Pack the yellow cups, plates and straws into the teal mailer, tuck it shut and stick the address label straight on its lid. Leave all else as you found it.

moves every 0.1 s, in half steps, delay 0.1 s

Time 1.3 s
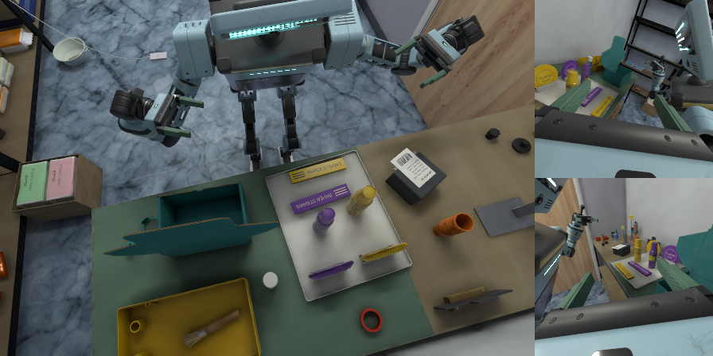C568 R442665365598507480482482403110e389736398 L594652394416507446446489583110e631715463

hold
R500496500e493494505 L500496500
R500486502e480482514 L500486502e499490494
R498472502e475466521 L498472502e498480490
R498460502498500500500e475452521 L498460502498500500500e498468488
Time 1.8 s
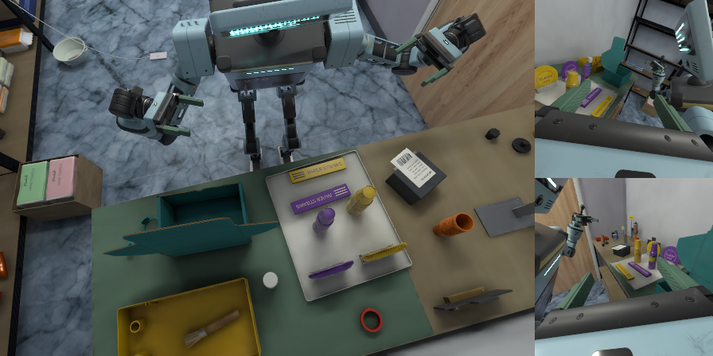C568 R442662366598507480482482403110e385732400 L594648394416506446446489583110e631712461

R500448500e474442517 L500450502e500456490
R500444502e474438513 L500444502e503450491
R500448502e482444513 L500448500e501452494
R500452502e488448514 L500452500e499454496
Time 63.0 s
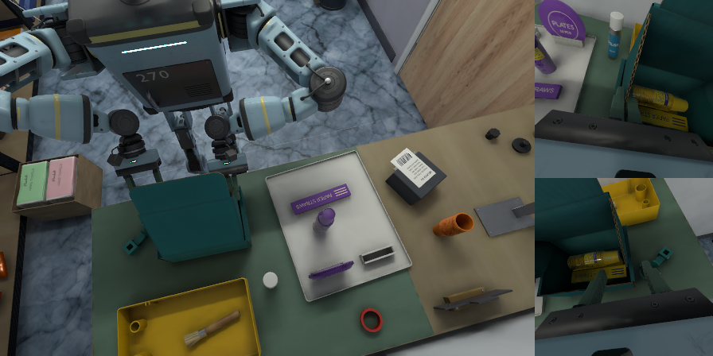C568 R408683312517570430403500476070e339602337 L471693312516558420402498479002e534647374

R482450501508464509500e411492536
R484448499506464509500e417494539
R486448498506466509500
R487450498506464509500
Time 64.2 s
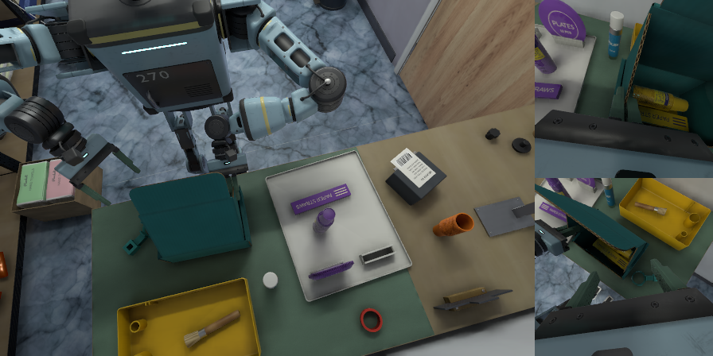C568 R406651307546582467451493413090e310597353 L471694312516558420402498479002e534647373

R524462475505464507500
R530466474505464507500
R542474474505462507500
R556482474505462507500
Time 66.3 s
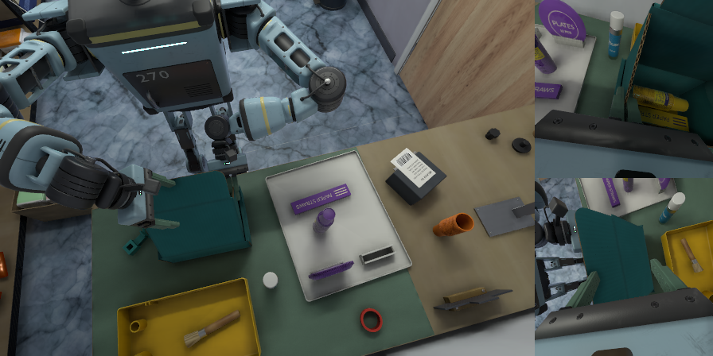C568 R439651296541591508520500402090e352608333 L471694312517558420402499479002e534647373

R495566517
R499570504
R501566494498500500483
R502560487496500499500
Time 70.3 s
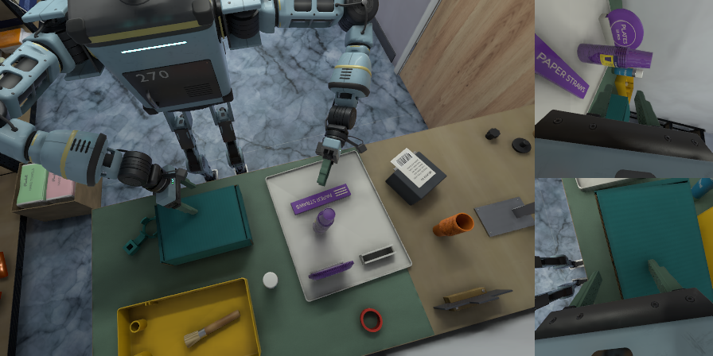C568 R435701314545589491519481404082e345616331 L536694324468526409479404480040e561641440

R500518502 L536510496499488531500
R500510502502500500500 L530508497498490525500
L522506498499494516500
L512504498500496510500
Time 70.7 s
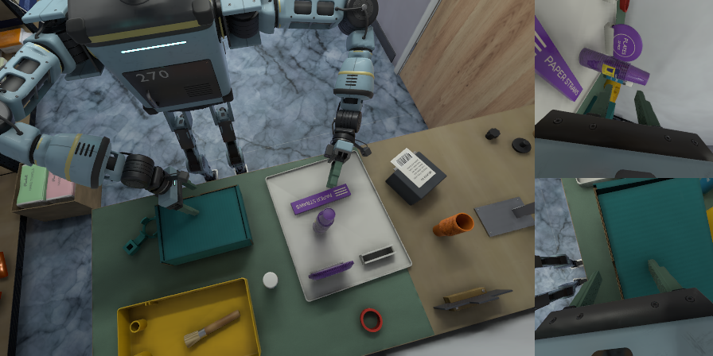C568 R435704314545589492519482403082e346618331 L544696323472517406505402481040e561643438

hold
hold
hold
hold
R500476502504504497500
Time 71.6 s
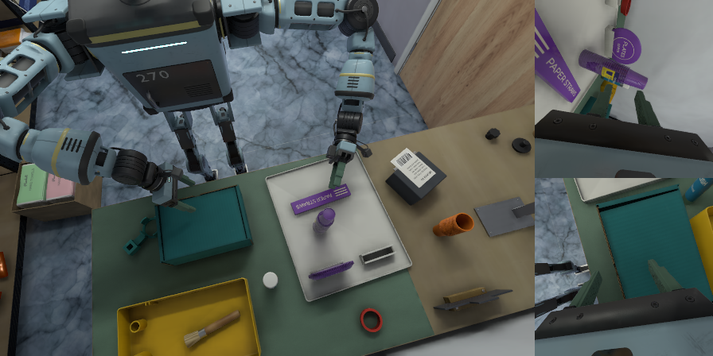C568 R436691314551585491511484402082e339611334 L545696323472516405508402481040e561643438

R502452500503506493500
R502476500501504496500
hold
L500502500
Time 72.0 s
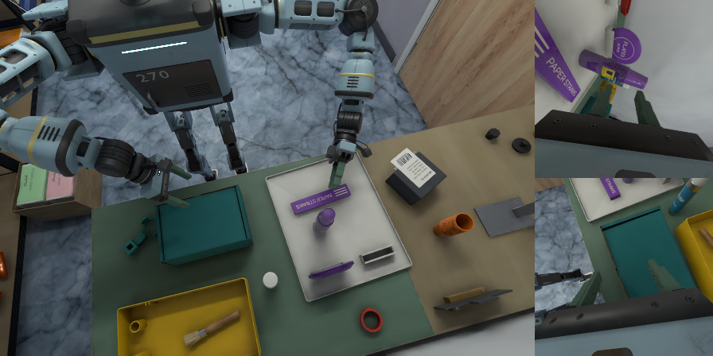C568 R436682314555583491506485401082e337609335 L545696323472516405508402481040e561643438

hold
hold
B500503503
B501509508
B502515515
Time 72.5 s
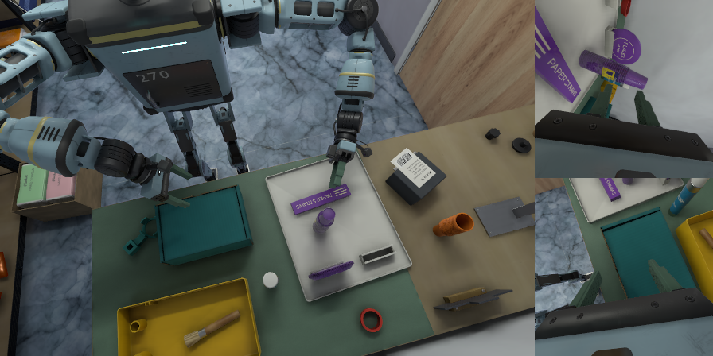C568 R438682314555583491506486401082e339609334 L547696324473516405508402481040e563643439

B502521521
B502527526
B502531529
B502533532
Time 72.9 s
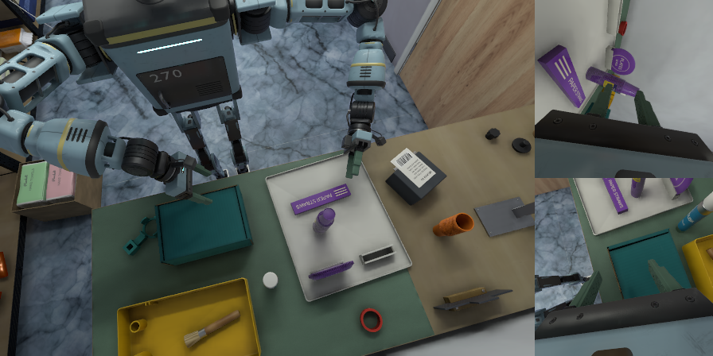C568 R458682317556583496514486402082e357609330 L566696336481516403510402481040e572643451

B502534534
B502536536
B502535535
R502500500 B502533533
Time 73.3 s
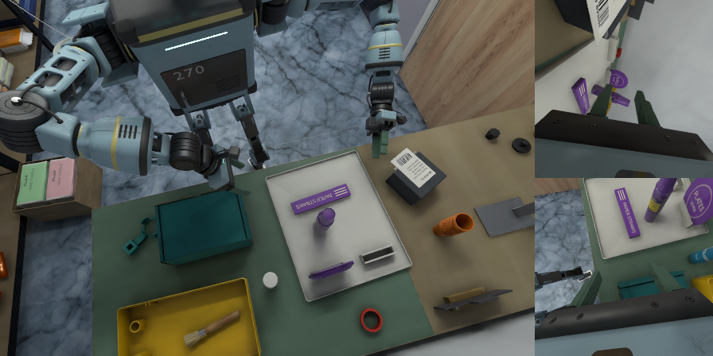C568 R484682325556583501524486404082e382609327 L590696354491516402512402483040e584643470

B502530530
B502527526
B502522522
B502516516
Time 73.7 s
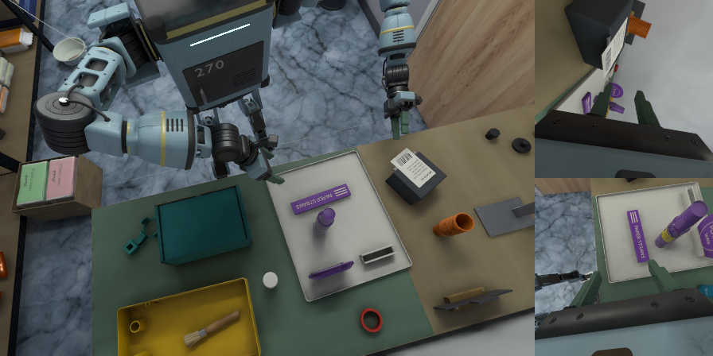C568 R504682332555583506532486406082e403609326 L607696370499516401513402484040e592643485

B501510510
hold
hold
hold
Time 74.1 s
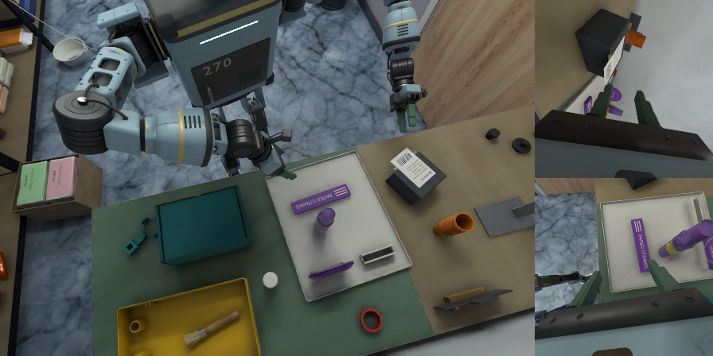C568 R508682334555583507533486407082e407609326 L610696374500516401513402484040e593643488

hold
hold
hold
hold
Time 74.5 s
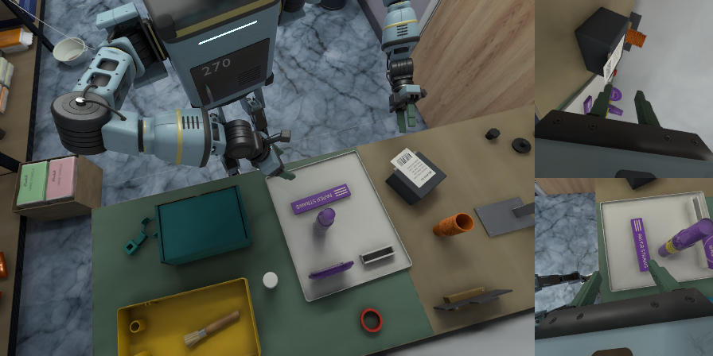C568 R508682334555583507533486407082e407609326 L610696373500516401513402484040e593643488

hold
L502524487
L503546473
L505552459
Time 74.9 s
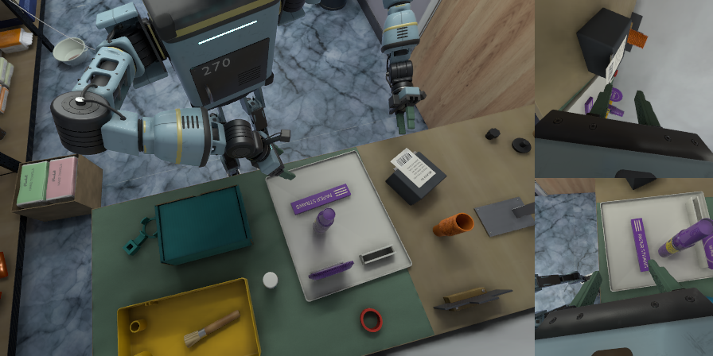C568 R508682334555583507533486407082e407609326 L610701371500516401513402484040e594645483

L504542453
L502526451
L500512453
L501508459
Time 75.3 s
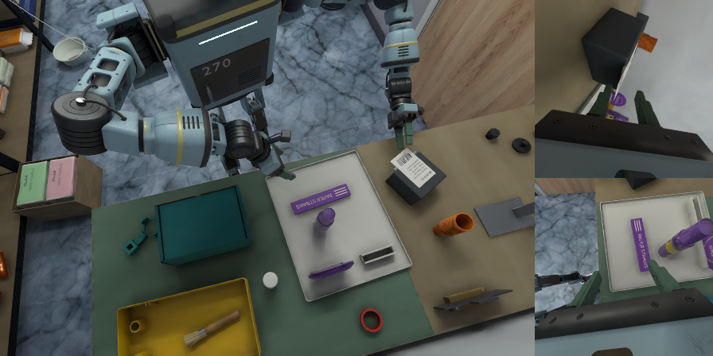C568 R508682334555583507533486407082e407609326 L611707360500516401513402484040e596651472

L500506467
L501504482
hold
L500500500
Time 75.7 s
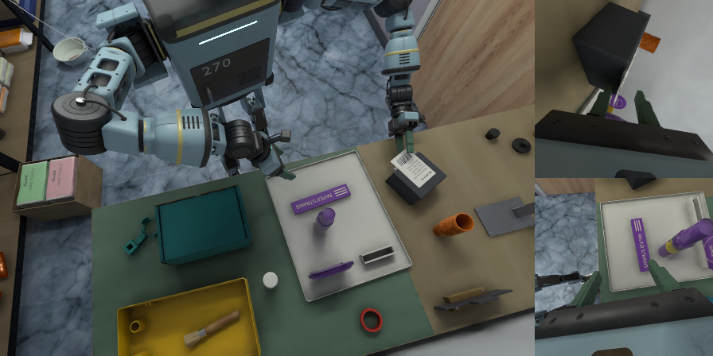C568 R508682334555583507533486407082e407609326 L611708356500516401513402484040e596652468

L500498500500500500460
hold
hold
hold
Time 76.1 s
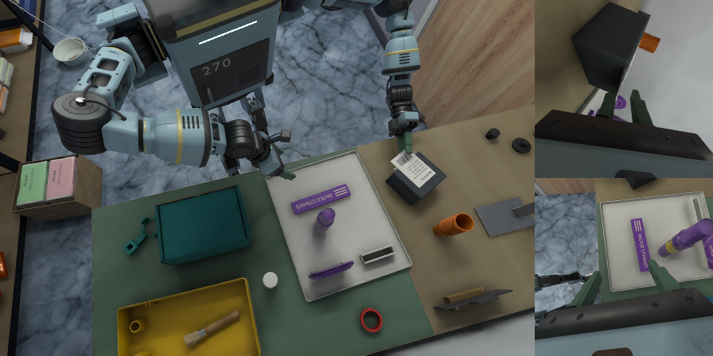C568 R508682334555583507533486407082e407609326 L611708356500516401513402484010e596652468

hold
hold
hold
hold
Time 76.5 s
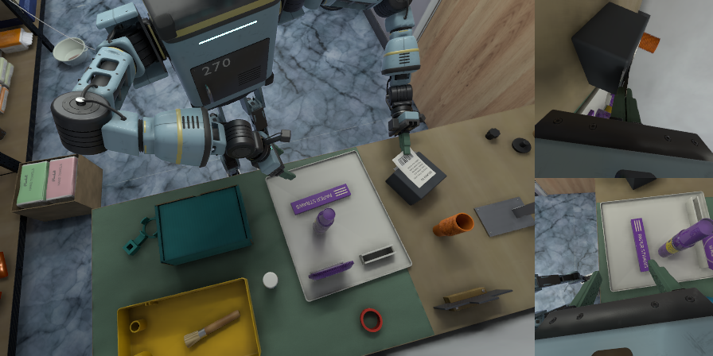C568 R508682334555583507533486407082e407609326 L611708356500516401513402484000e596652468

hold
R475500486502504498460 L499476504
R450500468503508495460 L494454509
R429500456505512493460 L467444510498502498500
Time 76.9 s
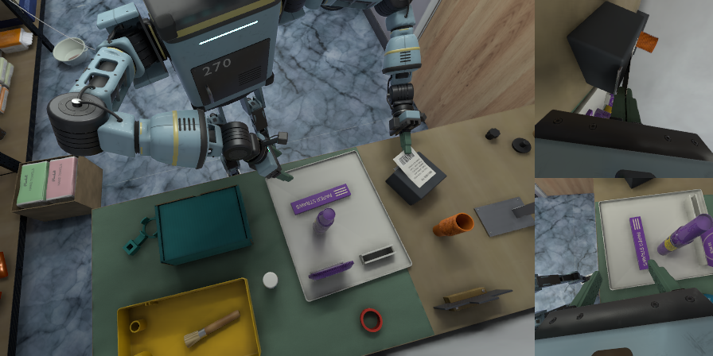C568 R503682330557582506530486406066e400610325 L611703357500516401513402484000e596650471

R418502451505514491460 L440448502498504498500
R416502448505516491460e400520509 L418458494496506499500
R418500447505514493462e403522515 L401468489494508499500
R418502447505514493500e406528521 L394474488494508499500e501502496
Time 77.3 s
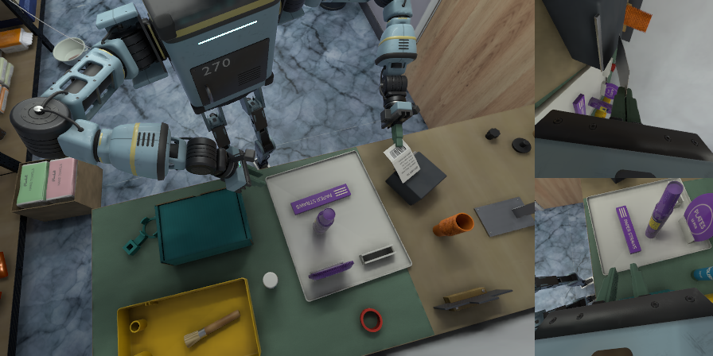C568 R485682319563578502519488403009e379615327 L594694356497513401512402486000e595648476

R415500446505514491500e407532526 L392476486494510499500e502502487
R417500445505514491500 L392474484493510497500e502506479
R417502445507516493500 L391480482495508497500e503510471
R415502446507516493500 L393484480496508499500e503512459
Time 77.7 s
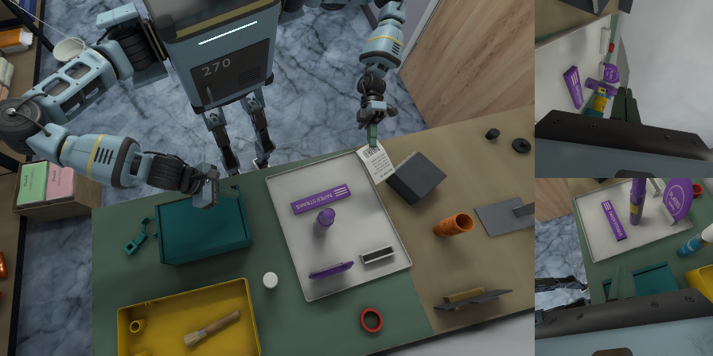C568 R467683308568574498507491401000e360623333 L571689353492510401510401489000e596650472

R415500446505514491500 L395486478496508499500e501514449
R417502445505514491500 L394492476496508499500e501516439
R417502445505516493500 L394496476498510498500
R418504447507516493500 L396498474498510498500
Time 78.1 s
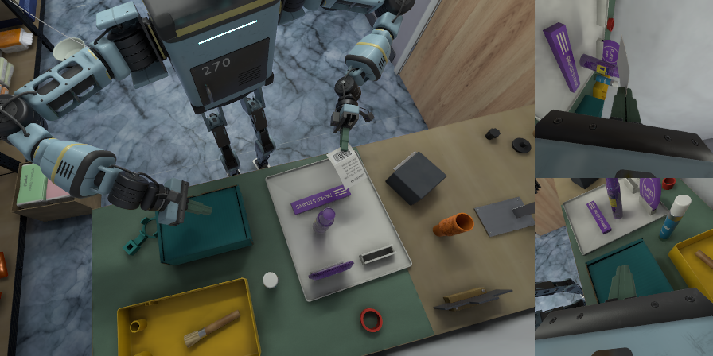C568 R448683296571570493495495400000e347629342 L548688347485508401508401491000e596653459

R418498447505514491500 L396496472498508498500
R422500449505512493500 L394498472500508498500e482520410
R429500454505512493500 L394498472500508500500e476518407
R447502465503510493500 L398498471498506500500e470522408
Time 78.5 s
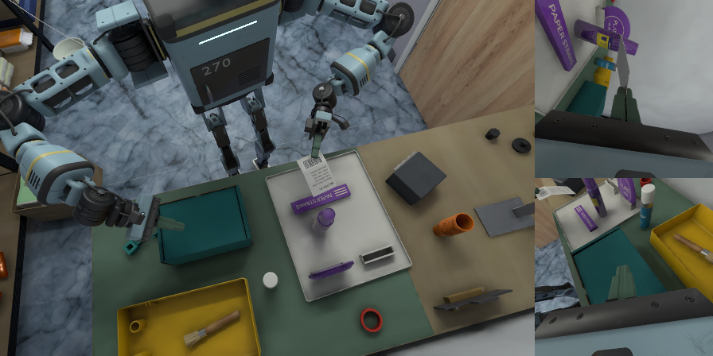C568 R431683286575566488485499401000e340634348 L526687341480507402506401491000e592658441

R463502476501508496500 L396502472498508498500e461524407
R482500489 L397502469500508498500e456522408
R495498497 L397498467500508500500e448520410
L396498465500508500500e442518413
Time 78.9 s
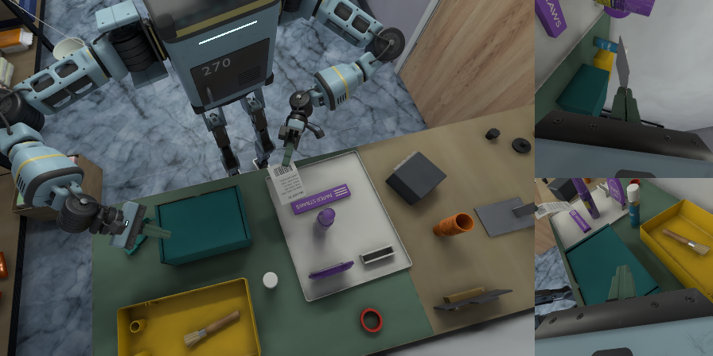C568 R425683283575564486481500402000e338635350 L503688334474507404505401491000e583663421

L398498465502508500500e437514420
L400500463502508500500e432512425
L400500461502508500500e426510428
R500502500 L402502460502506500500e425508434
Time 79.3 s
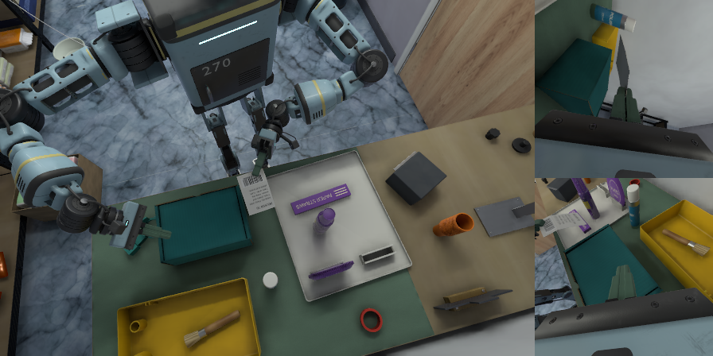C568 R425683283575564486481500402000e338635350 L481688326469508405504401490000e568666404

L401500458502508500500e422504439
L399500459502508500500e419502445
L402502460504508501500e416500452
L406502462504508501500e420500459
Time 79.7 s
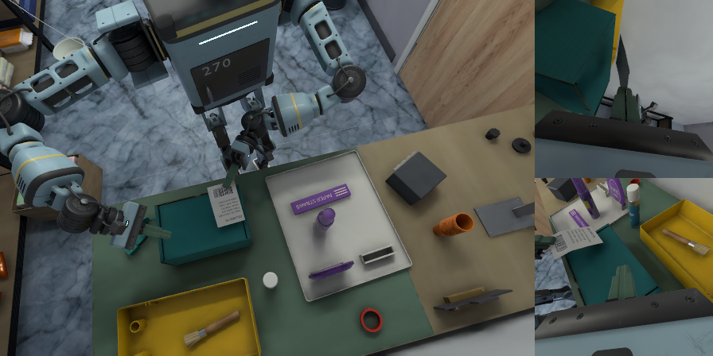C568 R426683282575564486482500402000e338634350 L459688316463510407504401488000e550666392

L417502464502506500500e425500466
L434500473502504500500e441498476
L456498483502504500500
L480500491
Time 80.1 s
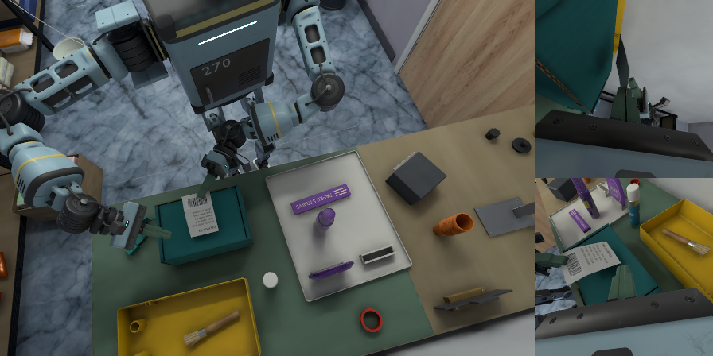C568 R425683282575564486482500402000e338634350 L445688310460511409503401486000e537666386

hold
hold
hold
R526506508 L500522502
R553512515500502500500 L500540502500498500500
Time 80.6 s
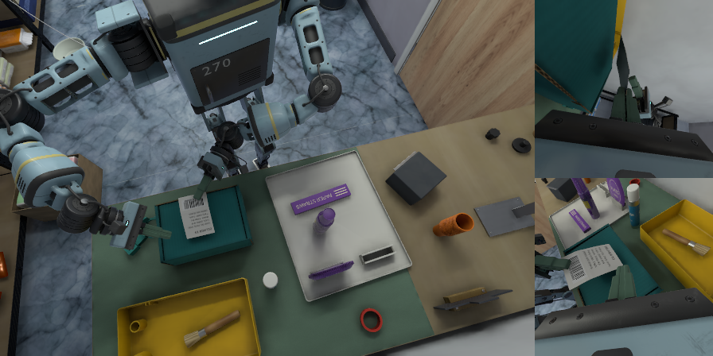C568 R426683283575564486481500402000e339634349 L444688310460511409503401486000e536667386

R575520521 L502546502500496500500
R579524523500502500500e533488468 L500534502
R560538518e531492470 L500522502
R534548510
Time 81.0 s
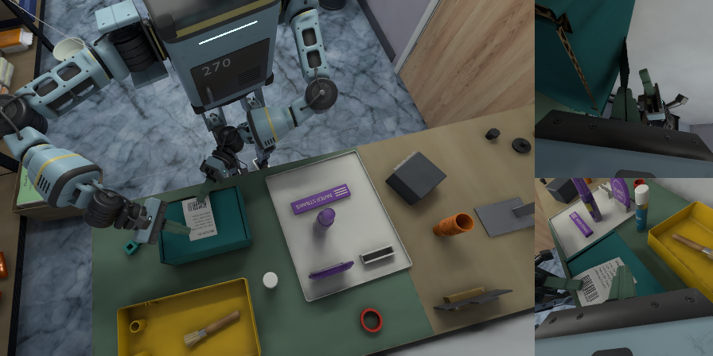C568 R442688287575564485480500402000e345633343 L444697310461511408503401486000e534673388

R513554506
R502546502
R498538500
R500528500
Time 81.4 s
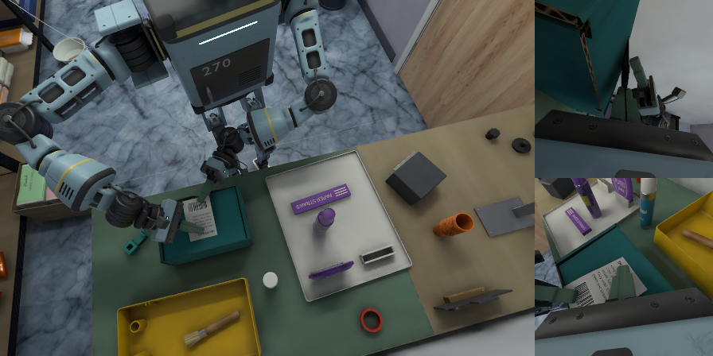C568 R444698288575564485480500402000e348636340 L444697310461511408503401486000e534673388

R500514500
hold
hold
hold
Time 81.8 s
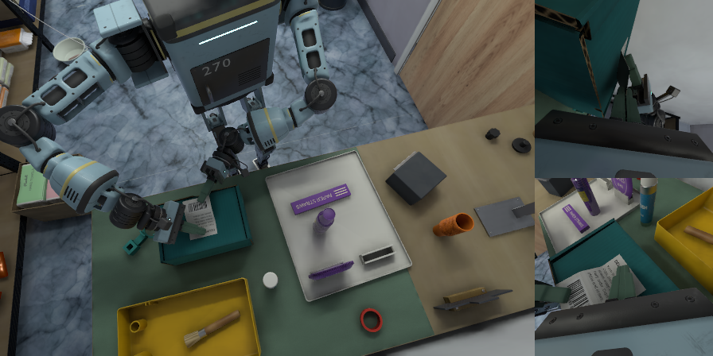C568 R444700288575564484480500402000e348636340 L444697310461511408503401486000e534673388

L498498502500500500512
hold
L500500500
hold
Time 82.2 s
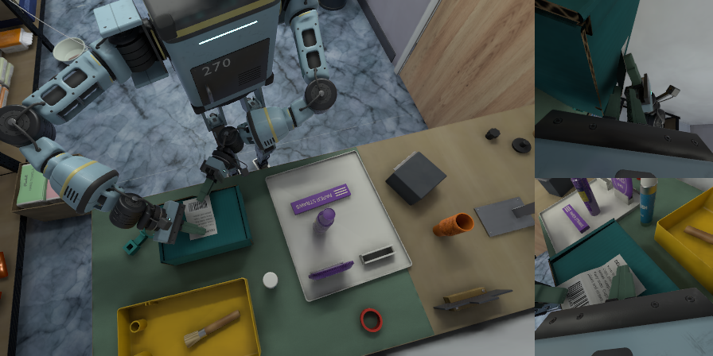C568 R444700288575564484480500402000e348636340 L444697311461511408503401486012e534673388

L511498504e510492500
L529494515e529490505
L545490523e549490512
L553490525500502500500e558490516
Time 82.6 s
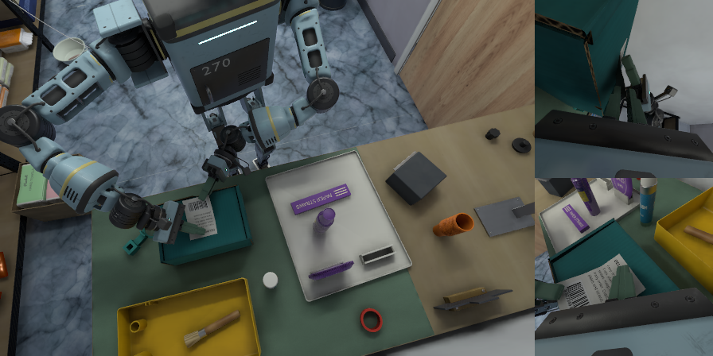C568 R444700287575564484480500402000e348636340 L448696313461511408503401486012e540671390

L563482522500506500500e571480520
L573472514500510500500e584466528
R499496504 L583466508500514500500e589458535
R498480511 L586464505500516500500e588456541
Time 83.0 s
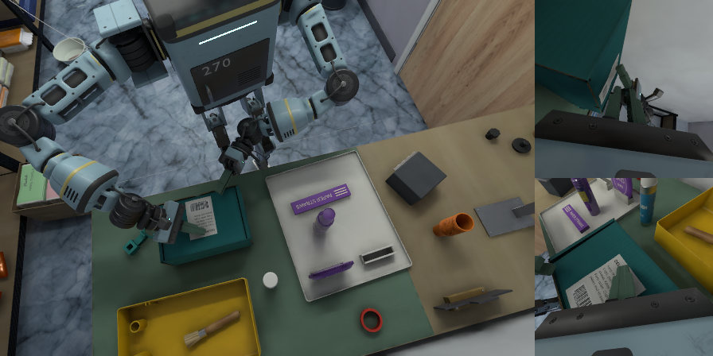C568 R444700288575564484480500402000e348636340 L462692317457511411503401486012e557665395

R494470521 L584466506500518500500e583460546
R488478539 L578468505500516498500e569466549
R487498543 L563474503500512498500e552476544
R492514534e483512517 L545480502500510500500e536486532
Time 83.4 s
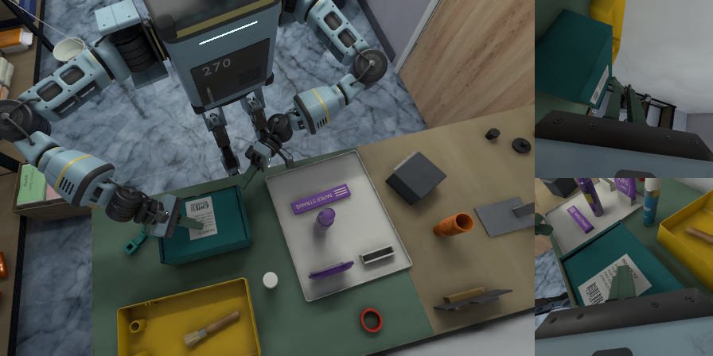C568 R443696294575564485480500402000e343634345 L480684318447512416500401486012e572657405

R496526521 L527492501e522496519
R497528509 L512498498500502500500e508498509
R498518502 Le500498502
R500508500 L500500500
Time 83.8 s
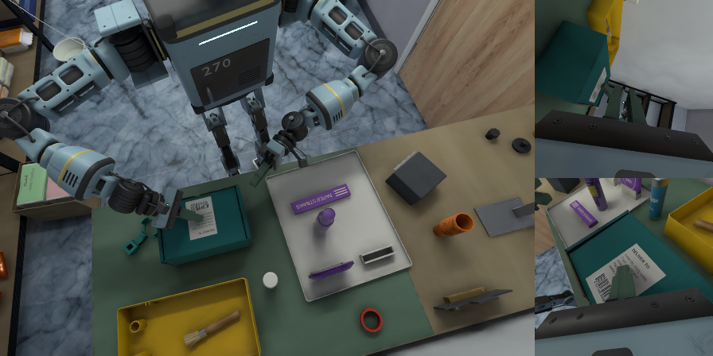C568 R442701298575564485480500402000e342637346 L485682318443512418500401486012e575656408

R499496504
R498480511
R496470521
R490478538
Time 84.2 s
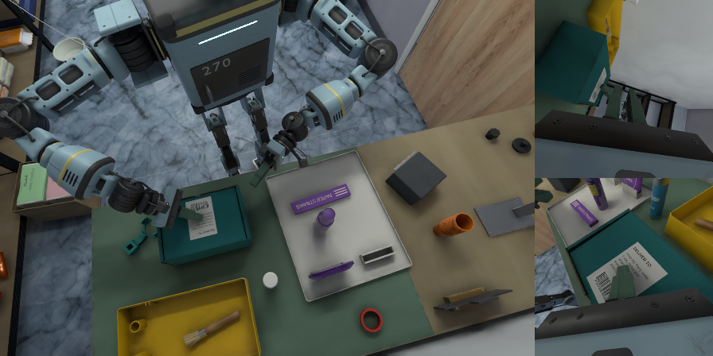C568 R442698299575564485480500402000e340636348 L485682319443512418500401486012e575657408

R487498543
R490516534
R496524521
R498526511
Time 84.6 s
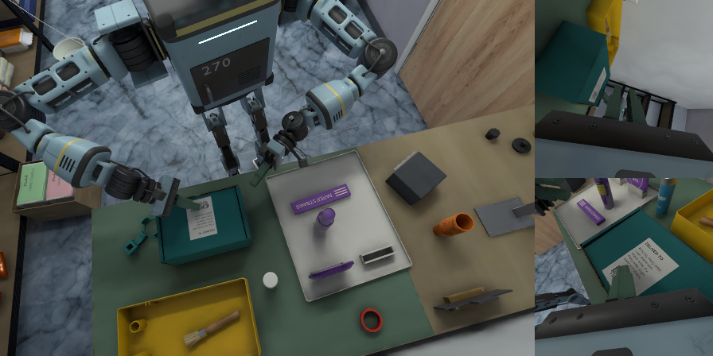C568 R440699307575564485480500402000e337637352 L485682319443512418500401486012e575657408

R501520504
hold
hold
hold
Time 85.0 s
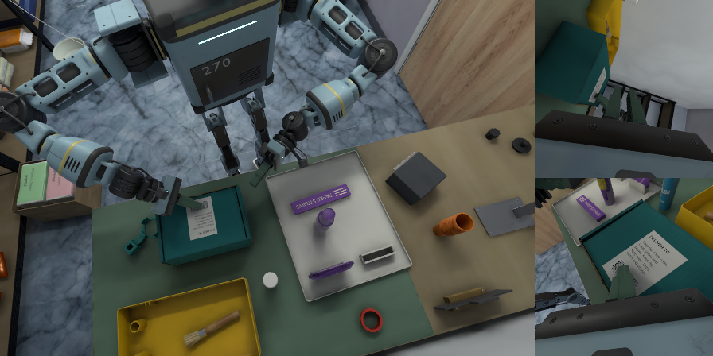C568 R440701308575564485480500402000e337638351 L485682319444512418500401486012e575657408

hold
R498480498 L500500498500500500540
R495452497500502500540 L500500500500500500540
R480434491500502500540 L500498500500500500539
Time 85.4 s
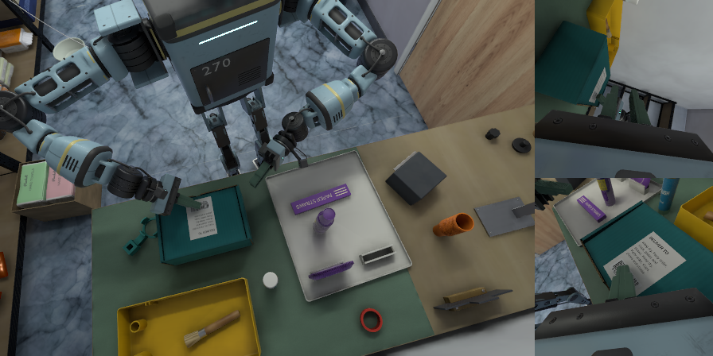C568 R439698308575564485480500402000e337638352 L485683318444512418500401486028e575657408

R459432487500500500540
R437438478500498500539
R422448473
R420452473
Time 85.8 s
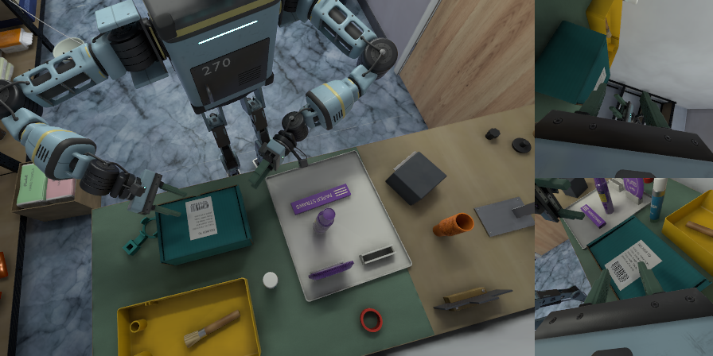C568 R427683304575564485480500402059e329639363 L485682319443512418500401486060e575656408

R426456474
R446466481
R463478486
R483490493
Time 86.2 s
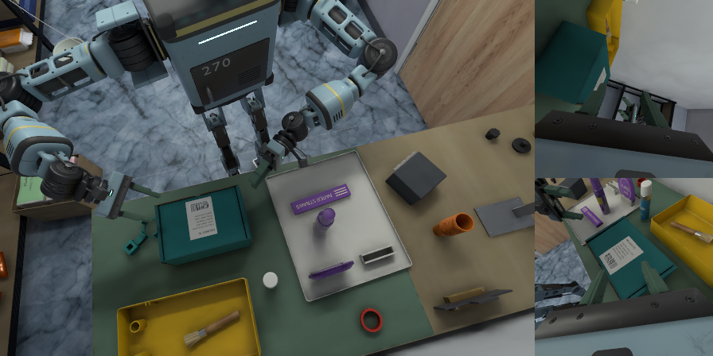C568 R414676300575564485480500402059e326640368 L485682319444512418500401486060e575656408

hold
hold
hold
R500500500
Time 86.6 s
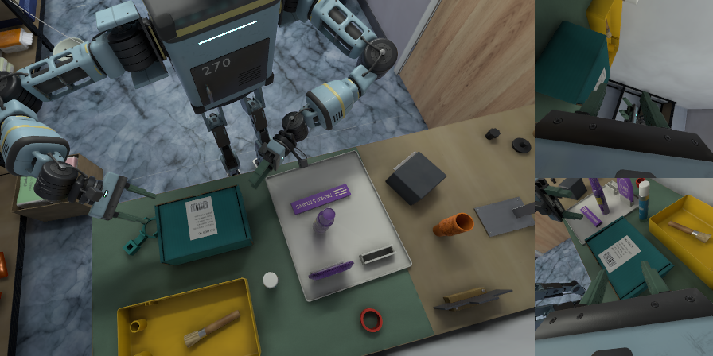C568 R413675300575564485480500402059e326640369 L485682319444512418500401486060e575656408

hold
hold
hold
hold
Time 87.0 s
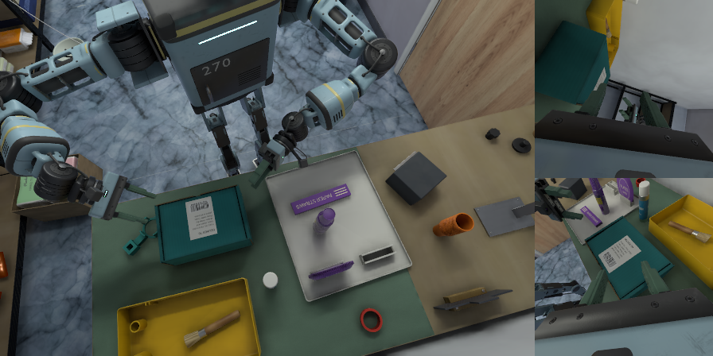C568 R413675300575564485480500402059e326640369 L485682319444512418500401486060e575656408

done
